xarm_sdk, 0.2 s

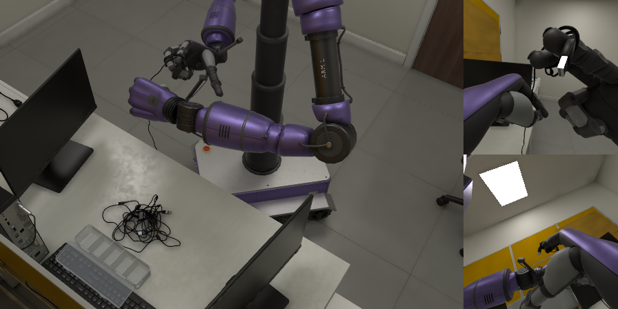R 345 255 1129, 4 100 7, 73 -7 68, 168, tips 26 -18 216, 42 183 218, 11 184 219, -17 70 115, -37 68 105. L 508 167 1010, -4 -75 -66, -90 31 -30, 0, tips 13 -86 213, 33 -80 217, 11 -80 109, -18 -75 98, -39 -73 89. Camera 471 1529 2286, -12 -62 -78, -98 17 2
right.set_servo_cartesian([344.8, 254.9, 1129.0, 84.6, -46.6, -178.4])
right.set_gripper_position(850)
right.move_thumb(26.0, -18.3, 216.2)
right.move_index(41.9, 183.5, 217.9)
right.move_middle(10.6, 184.0, 219.1)
right.move_ring(-17.3, 70.5, 115.3)
right.move_little(-37.1, 68.4, 104.5)
left.set_servo_cartesian([507.9, 166.7, 1009.8, -155.4, -43.0, -126.6])
left.set_gripper_position(0)
left.move_thumb(13.3, -85.9, 212.7)
left.move_index(33.0, -80.1, 216.7)
left.move_middle(11.4, -79.6, 109.2)
left.move_ring(-17.8, -75.2, 98.0)
left.move_little(-38.7, -73.2, 89.0)

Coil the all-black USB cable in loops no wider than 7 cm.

right.set_servo_cartesian([344.7, 254.9, 1129.1, 84.5, -46.6, -178.3])
right.move_index(41.9, 182.3, 218.3)
right.move_middle(10.2, 184.5, 219.0)
right.move_ring(-17.7, 69.8, 115.3)
right.move_little(-37.3, 68.5, 104.0)
left.move_thumb(28.2, -101.6, 206.9)
left.move_index(33.8, -63.4, 209.1)
left.move_middle(11.4, -78.1, 110.0)
left.move_ring(-17.4, -75.2, 97.5)
left.move_little(-37.7, -73.7, 89.1)
